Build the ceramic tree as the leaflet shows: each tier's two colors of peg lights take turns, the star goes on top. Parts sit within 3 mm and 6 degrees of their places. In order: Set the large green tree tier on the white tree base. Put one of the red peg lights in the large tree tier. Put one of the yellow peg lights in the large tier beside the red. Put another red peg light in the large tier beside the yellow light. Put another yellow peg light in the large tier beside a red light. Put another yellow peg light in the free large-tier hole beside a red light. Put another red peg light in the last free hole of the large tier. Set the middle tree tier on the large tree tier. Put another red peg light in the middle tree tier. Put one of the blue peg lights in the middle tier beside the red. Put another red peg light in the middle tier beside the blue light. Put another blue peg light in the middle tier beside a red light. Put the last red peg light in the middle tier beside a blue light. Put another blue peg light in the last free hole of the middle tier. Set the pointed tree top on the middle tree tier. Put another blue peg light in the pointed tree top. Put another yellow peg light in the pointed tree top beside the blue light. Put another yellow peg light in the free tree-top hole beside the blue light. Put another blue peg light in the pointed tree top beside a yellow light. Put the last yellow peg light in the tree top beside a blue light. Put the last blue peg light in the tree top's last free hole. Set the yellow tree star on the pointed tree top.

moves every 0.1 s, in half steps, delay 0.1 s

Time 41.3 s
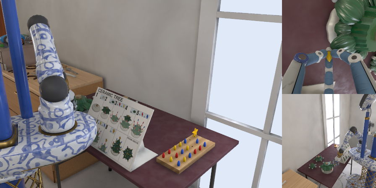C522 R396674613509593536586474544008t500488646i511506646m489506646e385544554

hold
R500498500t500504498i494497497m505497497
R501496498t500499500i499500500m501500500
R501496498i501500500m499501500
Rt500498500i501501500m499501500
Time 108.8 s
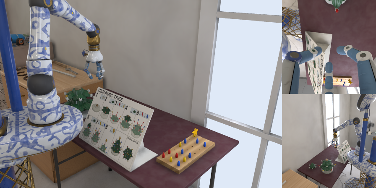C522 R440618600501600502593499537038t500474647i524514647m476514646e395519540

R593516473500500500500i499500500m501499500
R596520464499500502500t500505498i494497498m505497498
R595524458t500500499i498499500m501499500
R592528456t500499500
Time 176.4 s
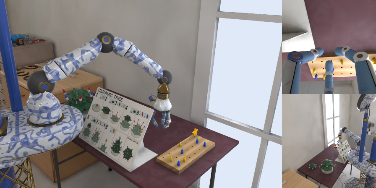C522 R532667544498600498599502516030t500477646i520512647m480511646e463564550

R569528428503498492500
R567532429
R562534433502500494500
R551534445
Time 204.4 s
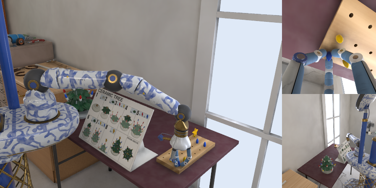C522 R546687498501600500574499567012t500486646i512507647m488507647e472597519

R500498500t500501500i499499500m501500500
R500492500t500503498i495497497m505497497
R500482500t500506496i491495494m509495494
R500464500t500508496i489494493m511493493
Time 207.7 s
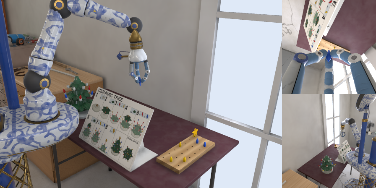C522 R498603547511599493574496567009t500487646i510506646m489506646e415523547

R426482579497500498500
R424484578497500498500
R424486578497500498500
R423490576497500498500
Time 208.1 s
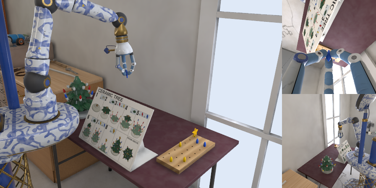C522 R481600564514599490574496567009t500487646i510506646m489506646e401518541

R422492578497500498500
R423494576497500498500
R423498576498500499500
R423502576498500499500
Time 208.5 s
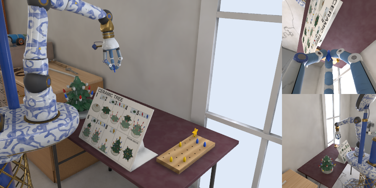C522 R464598581516598488574496567009t500487646i510506646m489506646e395517537

R423502576498500496500
R423504576498500496500e479506529
R423508576498500499500e475510539
R423510576498500499500
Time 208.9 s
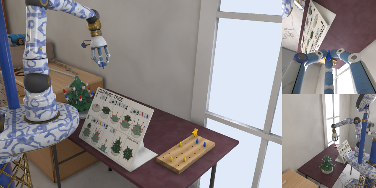C522 R447599598519597486574496567009t500487646i510506646m489506646e392517541

R424512575498500496500
R422514574
R422518574498500499500
R424520575498500499500
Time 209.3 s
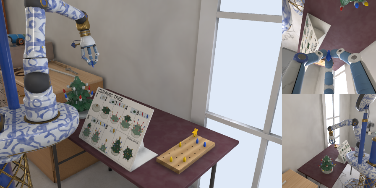C522 R430602614521596484574495567009t500487646i510506646m489506646e386520551

R424524575499500497500
R423528572499500497500
R424532570498500496500m509494495
R427536570e462544563
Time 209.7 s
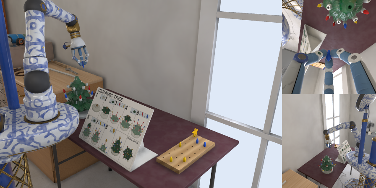C522 R413607630523596482574495567009t500487646i510506646m489506646e380526563

R430542569498500499500
R431548567
R433556564501498498500
R440564557499498497500
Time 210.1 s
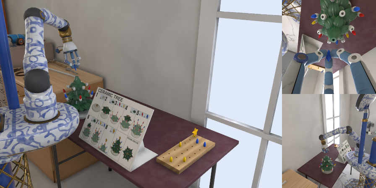C522 R397617645525595480574495567009t500487646i510506646m489506646e372538577

R451564547
R475542529
R492514509
hold
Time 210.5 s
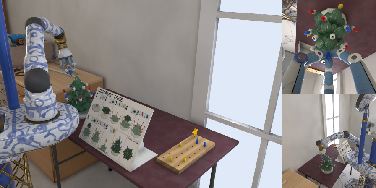C522 R388628653526594479573495568009t500487646i510506646m489506646e368549587

hold
hold
hold
R503498499
hold
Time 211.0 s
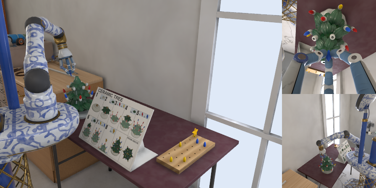C522 R388628653526594480573495568009t500487646i510506646m489506646e368549587

R503498499
hold
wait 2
R490524508
R483544515
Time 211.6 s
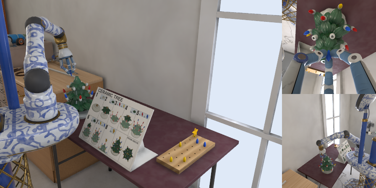C522 R388627653526594480573495568009t500487646i510506646m489506646e368549587

R486542515499500497500
R493528507
R498512503500500500500
hold
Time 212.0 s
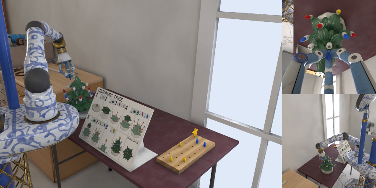C522 R386636656527594479573494568009t500487646i510506646m489506646e366555591

R500500500
hold
hold
hold
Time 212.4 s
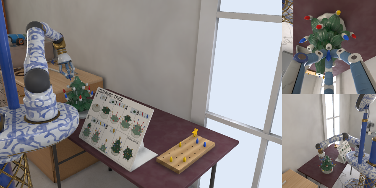C522 R385636656526594479573494568009t500487646i510506646m489506646e366555591

R504506498502500501500
R505514496
R505516496
R505516496
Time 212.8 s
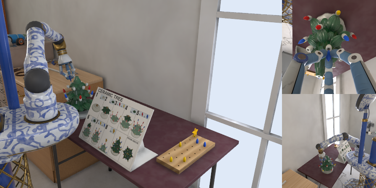C522 R386638655526594480573494568009t500487646i510506646m489506646e367555591

R505516496
R505514496
R502510497
hold
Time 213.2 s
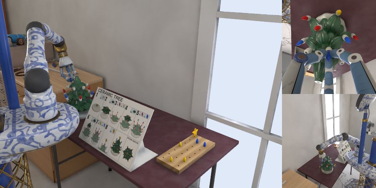C522 R387641655526594480573494568009t500487646i510506646m489506646e367555591

Rt500508496i491495495m508493495
R500498500
hold
hold
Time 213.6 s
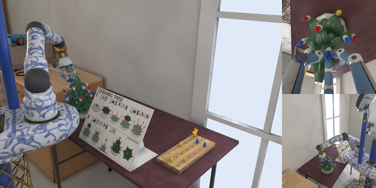C522 R387642655526594480573494568009t500487646i510506646m489505646e367555591

R500498500t500504498i495497498m504497498
Rt500499500i500499500m501500500
R499498502i501500500m499500500
R499496502t500499500i501501500m499501500
R500496500t500498500i502502500m498501500
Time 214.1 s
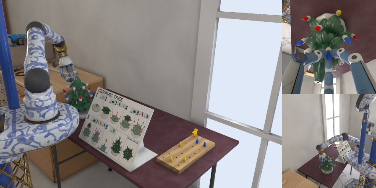C522 R387641655526594480573494568012t500485646i512506647m488506647e367555591

R500494500t500497500i502502500m497501500
R496488502t500492500i507504500m493504500
R495480504t500494500i507504500m494504500
R492470505m495504500
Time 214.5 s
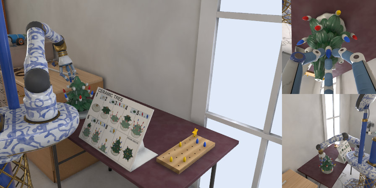C522 R386639655526594480573494568021t500480646i515509646m484508646e367555591

R492462505
R496474502t500499500
hold
hold
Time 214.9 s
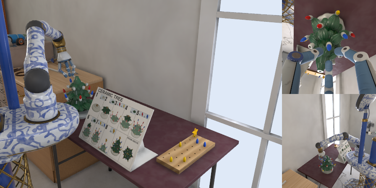C522 R385633656526594480573494568029t500477646i519511647m480511647e367554590

R500500500
R501496498
R508486495500502500500
R518472490502502501500
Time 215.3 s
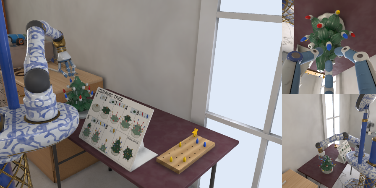C522 R385633656526594480573494568030t500477646i519511647m480511647e367554590

R535462479502504501500
R551456468502506501500
R572460458503508502500e520452465
R587466449504508500500e526450460
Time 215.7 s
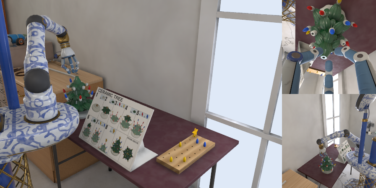C522 R397624650524595481577494564030t500477646i519511647m480511647e371544584

R593476443504510500500e531452458
R595486440504510500500
R594494439504512500500
R594498439504512500500
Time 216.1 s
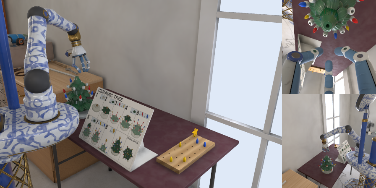C522 R415621639522596483581492559030t500477646i519511647m480511647e377536577

R595502437504512500500
R595506437504514500500
R592508438506514502500
R592510438507514500500
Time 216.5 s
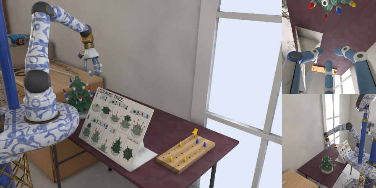C522 R436622625519597484586491550030t500477646i519511647m480511647e385530571

R591514435507514500500
R590516434506516502500
R590516434506516502500
R590518434506516502500e539504499
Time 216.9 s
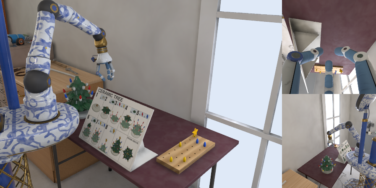C522 R456625611517598488591490539030t500477646i519511647m480511647e394528567

R588520433506516502500
R585522433506514502500
R586522432506516502500
R586524432506516502500
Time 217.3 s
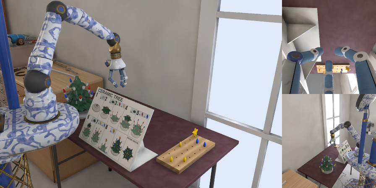C522 R475630597513599491596490528030t500477646i519511647m480511647e404529566

R585526431505516503500
R583526429505516503500
R581528428506514502500
R580530427506514502500
